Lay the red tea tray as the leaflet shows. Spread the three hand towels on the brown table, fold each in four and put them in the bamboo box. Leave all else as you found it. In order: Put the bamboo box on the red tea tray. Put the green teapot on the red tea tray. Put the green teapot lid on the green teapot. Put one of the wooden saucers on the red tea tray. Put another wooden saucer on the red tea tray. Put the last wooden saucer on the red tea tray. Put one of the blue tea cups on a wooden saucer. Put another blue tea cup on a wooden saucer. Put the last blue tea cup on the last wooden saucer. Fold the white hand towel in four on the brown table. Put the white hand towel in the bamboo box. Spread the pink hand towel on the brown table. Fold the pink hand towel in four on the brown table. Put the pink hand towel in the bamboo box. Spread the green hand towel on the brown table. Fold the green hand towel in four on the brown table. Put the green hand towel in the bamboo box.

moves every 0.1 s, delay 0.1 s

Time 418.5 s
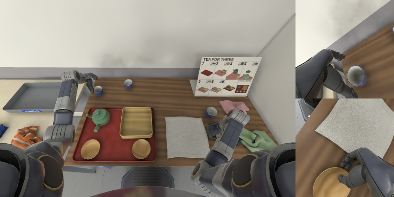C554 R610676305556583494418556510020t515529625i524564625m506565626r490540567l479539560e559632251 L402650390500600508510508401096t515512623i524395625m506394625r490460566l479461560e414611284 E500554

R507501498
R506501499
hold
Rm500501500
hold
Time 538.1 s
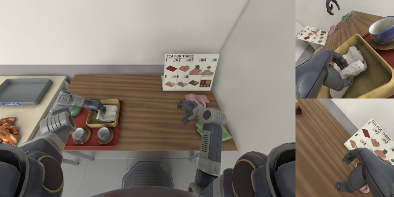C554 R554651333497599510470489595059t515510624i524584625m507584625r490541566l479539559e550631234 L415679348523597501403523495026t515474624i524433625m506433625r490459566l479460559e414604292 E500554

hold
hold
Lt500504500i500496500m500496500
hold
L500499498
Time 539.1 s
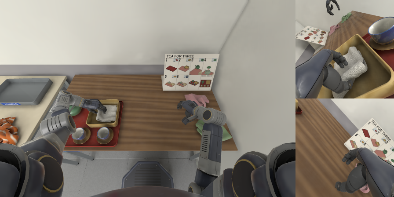C554 R554651333497599510470489595059t515510624i524584625m507584625r490541566l479539559e550631234 L415678348523597501403523495044t515483624i524424625m506424625r490459566l479460559e414605291 E500554

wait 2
L500495498
L500491498500500501500
L501487498500500502500
L501483498500501503500
L500480498500501504500
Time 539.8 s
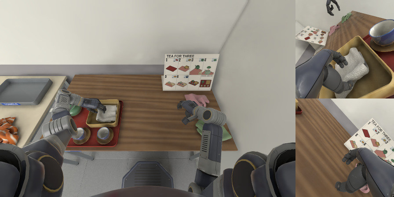C554 R554651333497599510470489595059t515510624i524584625m507584625r490541566l479539559e550631234 L415675348522598501403522495045t514483624i524423625m506423625r490459566l479460559e415608289 E500554

L500479498500500504500
L502479496500500503500
L503480495500499503500
L505481494499496503500
L507482492499494503500
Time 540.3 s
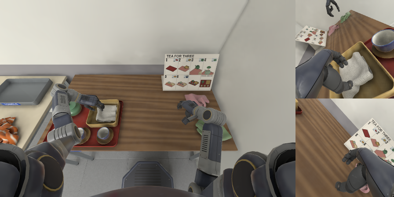C554 R554651333497599510470489595059t515510624i524584625m507584625r490541566l479539559e550631234 L415664346515599501401515495045t514483624i524423625m506423625r490459566l479460559e418614283 E500554

L508482490499493503500
L510483488500492503500
L510484488500492503500
L510484489499493503500
L509485491499494502500
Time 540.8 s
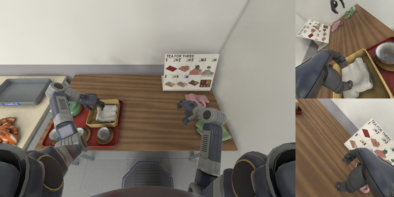C554 R554651333497599510470489595059t515510624i524584625m507584625r490541566l479539559e550631234 L419655342508600502402509482045t514483624i524423625m506423625r490459566l479460559e424621275 E500554

L507488492500495501500
L505492494500496501500
L504495496499497501500
L503497497
hold
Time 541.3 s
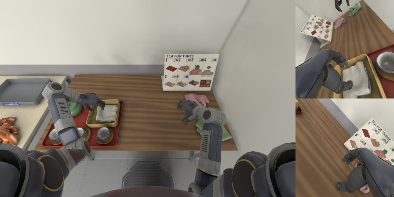C554 R554651333497599510470489595059t515510624i524584625m507584625r490541566l479539559e550631234 L422650338505600502404505473045t514483624i524423625m506423625r490459566l479460559e428624272 E500554

hold
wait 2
L500499500
L499500500
hold
hold
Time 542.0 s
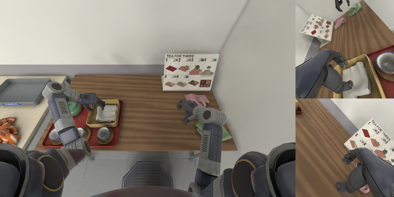C554 R554651333497599510470489595059t515510624i524584625m507584625r490541566l479539559e550631234 L422650338505600501404505473045t514483624i524423625m506423625r490459566l479460559e428624272 E500554

hold
R504501505499501500500 L506497498501499500500
R507503511499502500500t500501500i500499500m500499500 L513495496501497500500
R512505518499503500500 L521494494500496500500
R515506523499504500500 L526493493500495499500
R518507528499505500500t501506500i500497500m500497499 L530491492501493499500
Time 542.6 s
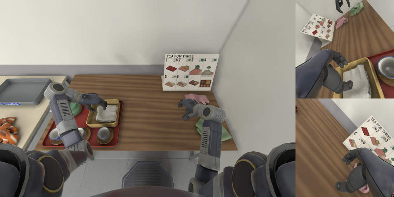C554 R557652338497600509473491596058t515510624i524583625m507583626r490541566l479539559e552632239 L427648337505600502405505469045t514483624i524423625m506423625r490459566l479460559e431626269 E500554

R519508530499505499500t500502500i500498500m500498500 L533490492501492499500
R520508531498505499500t500507499i499496500m500496499r500500499 L534489491500493499500
R520508531498506499500t500501500i500499500m500499500r500500501 L534490491500493499500
R519507531499506500500t500504500i500497500m500498500r500499500 L533490491501493499500
R519508531499505500500t500499500i501500500m500500501r500500501 L533490491501493499500
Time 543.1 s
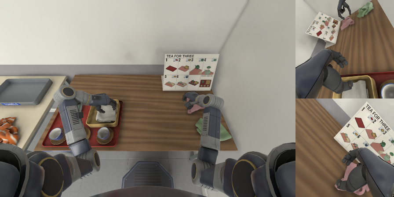C554 R567657354498600505482495598049t515516624i523580625m506580625r490541565l479539559e558631255 L444643333506600503410507457045t514483624i524423625m506423625r490459566l479460559e439630261 E500554

R519508531499506499500t500499500i500499500m500499500 L534490491500493498500
R519508532499506499500t500499500 L534490491500492498500
R518507532499505499500i500499500m500498500 L533490491501492499500
R518507530499505499500m500500501 L532490491501493499500
R516506526499505499500t500505500i500497500m500498500r500500499 L528491492501494499500
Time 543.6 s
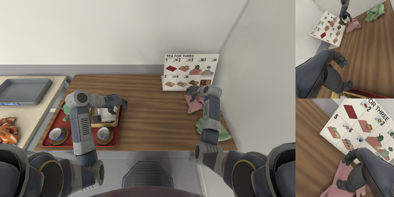C554 R577662372499600502492498600048t515515624i524579625m506579625r490540566l479539559e564626272 L463638329507600505417509445045t514483624i524423625m506423625r490459566l479460559e445632252 E500554

R513505521499504500500t500501500i499500500m500499500 L523493493501495499500
R509503515500503500500t500505500i499497500m500497499 L517495495500496499500
R506502510500502499500t500499500i500499500m500499500 L511497496
R503501504i501500500 L505498498
hold
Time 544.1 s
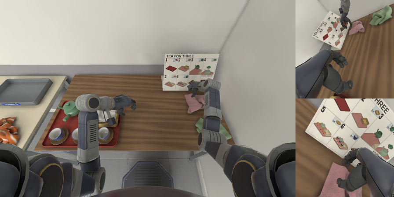C554 R583665382499600500498500600043t515519624i523576625m506577625r490540566l479539559e567621282 L474635326507600506422510438045t514483624i524423625m506423625r490459566l479460559e446632248 E500554

Ri500501500
Rr500500501
hold
hold
hold
R499499499 L499500499
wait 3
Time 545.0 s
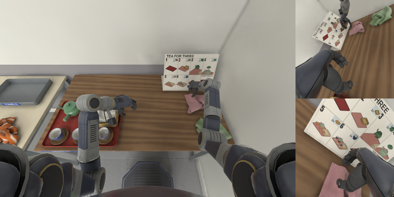C554 R584665383500600500499500600045t515517624i524577625m506577625r490540566l479539559e567621283 L474635326508600506422510438045t514483624i524423625m506423625r490459566l479460559e446632248 E500554

R499502501i500499500
R499505502t500501500i500499500
R499509503500499500500t500505500i500498500m500497500r500500499
R499512504t500502500i500498500m500498500
R498514506501498500500t500508499i500496500m500496499l500500499
R498515506501498500500t500501500i500498500m500498500l500499500
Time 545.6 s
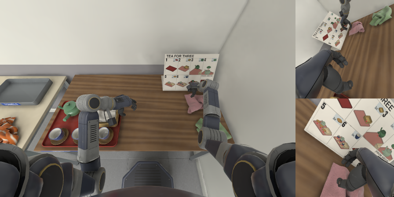C554 R584669385500600499498501600040t515520624i524575625m506575625r490540566l479539559e568620284 L474635326508600506422510438045t514483624i524423625m506423625r490459566l479460559e446632248 E500554

R499516505500498500500t500505500i500498500m500497500l500500499
R499516505t500497500i500500501m500500501r500500501l500500501
R499516504501499500500t500498500i500500501
R499516501i500501500m500501500
R500514500i500500499
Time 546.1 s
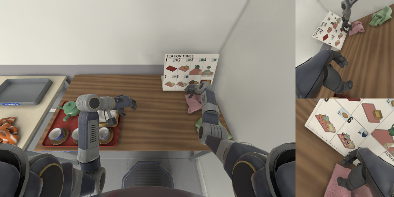C554 R583678388500600500495500600036t515522624i524573626m506572626r490540566l479539560e568617288 L474635326508600506422510438045t514483624i524423625m506423625r490459566l479460559e446632248 E500554

R499511499
R499508499
R500506499
R500502499
hold
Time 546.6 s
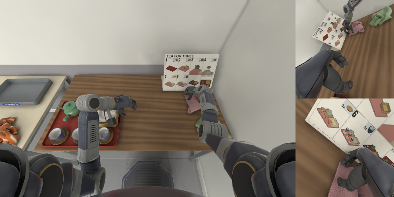C554 R583685389500600500494500600037t515521624i524573625m506573625r490540566l479539560e568616289 L474635326508600506422510438045t514483624i524423625m506423625r490459566l479460559e446632248 E500554

hold
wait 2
R500500499
R500502499
R499502499
R499502499
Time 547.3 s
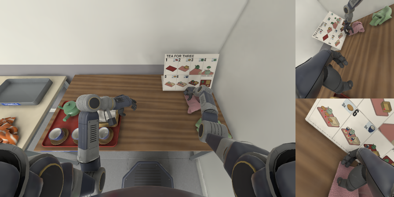C554 R583685389500600500494500600037t515521624i524573625m506573625r490540566l479539560e568616290 L474635326508600506422510438045t514483624i524423625m506423625r490459566l479460559e446632248 E500554

hold
hold
R500501499
R500502499
hold
